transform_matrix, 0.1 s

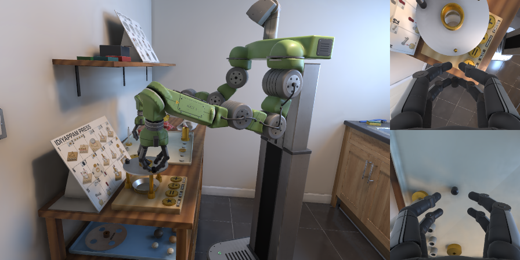R 573 -513 907, 0 0 -100, -98 22 0, 52, tips 18 -34 147, 18 34 146, -18 34 147, -18 -34 146. L 587 226 1035, 1 -24 -97, -100 -5 0, 11, tips 18 13 147, 18 -13 147, -18 -14 147, -18 14 147. Base. Camera 672 1018 1378, -27 -93 -26, -96 27 4
right matrix: -0.218 -0.976 -0.001 0.573 -0.976 0.218 -0.002 -0.513 0.002 0.001 -1.000 0.907; gripper: 0.052; thumb: 0.018 -0.034 0.147; index: 0.018 0.034 0.146; middle: -0.018 0.034 0.147; ring: -0.018 -0.034 0.146
left matrix: 0.045 -0.999 0.010 0.587 -0.971 -0.046 -0.235 0.226 0.235 0.001 -0.972 1.035; gripper: 0.011; thumb: 0.018 0.013 0.147; index: 0.018 -0.013 0.147; middle: -0.018 -0.014 0.147; ring: -0.018 0.014 0.147
base: 0.000 0.000 0.000

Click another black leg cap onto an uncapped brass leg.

right matrix: -0.218 -0.976 -0.001 0.573 -0.976 0.218 -0.002 -0.513 0.003 0.001 -1.000 0.907
left matrix: 0.044 -0.999 0.012 0.587 -0.916 -0.045 -0.398 0.221 0.398 0.007 -0.917 1.035; middle: -0.018 0.006 0.138; ring: -0.018 -0.007 0.137
base: 0.000 0.000 -0.001
